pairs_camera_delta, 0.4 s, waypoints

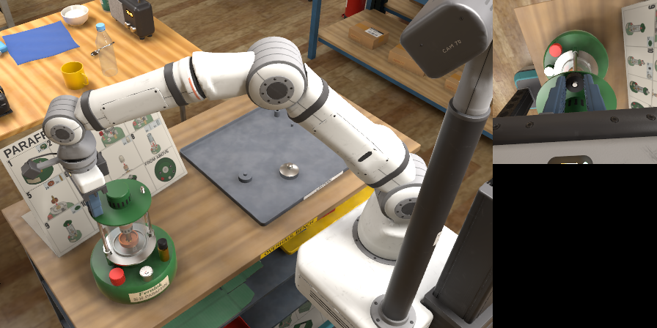R -313 85 1072, 1 72 69, -57 -56 60, 24. Base. Camera 1074, 0 -72 -69

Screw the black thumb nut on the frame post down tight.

position x=+0 y=+0 z=+0 rotation rx=+0.3 ry=+12.8 rz=+12.2 grip=+15 | base forward=+0 left=+0 turn_left=+0.0
